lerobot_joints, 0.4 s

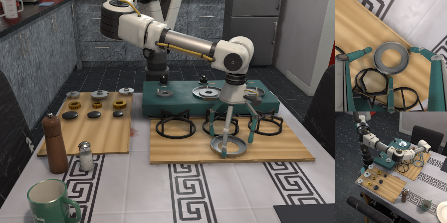R joints 81 51 -89 72 -95 79 -28, 613 -323 29, 0 0 -100, -64 -77 0, 129, tips 0 -71 199, 61 36 200, -61 35 200. Torso joints 320. Base. Camera 1028 -1093 549, -59 68 -44, 75 66 1
{"j1.pos": 80.7, "j2.pos": 50.9, "j3.pos": -88.9, "j4.pos": 72.4, "j5.pos": -95.4, "j6.pos": 79.2, "j7.pos": -28.5, "grip.pos": 73, "thumb_x.pos": 0.0, "thumb_y.pos": -70.6, "thumb_z.pos": 199.3, "index_x.pos": 61.2, "index_y.pos": 35.5, "index_z.pos": 199.6, "middle_x.pos": -61.3, "middle_y.pos": 35.1, "middle_z.pos": 199.6, "t1.pos": 320.0, "forward.pos": 0.0, "left.pos": 0.0, "turn_left.pos": 0.0}

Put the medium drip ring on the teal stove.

{"j1.pos": 80.0, "j2.pos": 50.7, "j3.pos": -89.0, "j4.pos": 71.9, "j5.pos": -95.6, "j6.pos": 78.4, "j7.pos": -28.7, "grip.pos": 73, "thumb_x.pos": 0.0, "thumb_y.pos": -69.2, "thumb_z.pos": 199.3, "index_x.pos": 60.0, "index_y.pos": 34.5, "index_z.pos": 199.6, "middle_x.pos": -60.5, "middle_y.pos": 34.6, "middle_z.pos": 199.6, "t1.pos": 320.0, "forward.pos": 0.0, "left.pos": -0.1, "turn_left.pos": 0.0}
